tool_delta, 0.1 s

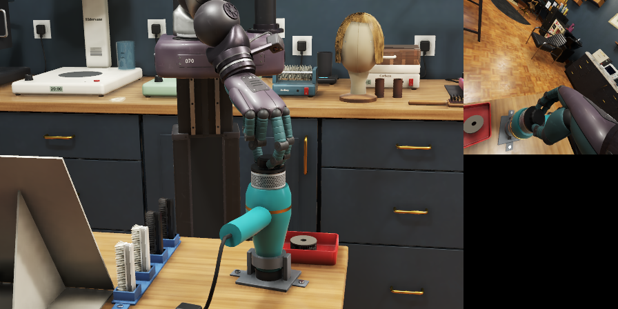R 53 286 1085, 0 100 1, 58 0 -82, 26, tips 14 25 124, 24 66 125, 6 65 125, -10 40 58, -21 40 53. Base. Camera 497, 0 25 97, 100 2 0

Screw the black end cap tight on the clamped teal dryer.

R501500499499500572485t504520495i499493497m501493497r500501499l500501498 B500500500
